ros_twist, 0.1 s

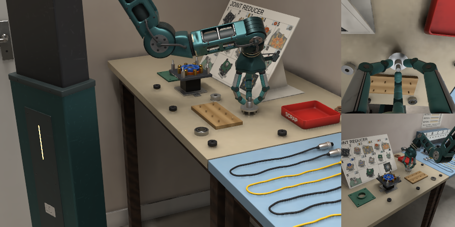R 404 -285 899, 0 0 -100, -80 -60 0, 28, tips 0 -22 152, 20 11 152, -19 11 152. Base. Camera -900 -1110 1477, 69 61 -38, 65 -76 -3

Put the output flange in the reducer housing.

twist: {linear: {x: -0.003, y: 0.007, z: -0.034}, angular: {x: 0.00, y: 0.00, z: 0.00}}
gripper: {position: 0.028}
thumb: {thumb_x: 0.000, thumb_y: 0.000, thumb_z: 0.000}
index: {index_x: 0.000, index_y: 0.000, index_z: 0.000}
middle: {middle_x: 0.000, middle_y: 0.000, middle_z: 0.000}
cmd_vel: {linear: {x: 0.000, y: 0.000}, angular: {z: 0.00}}
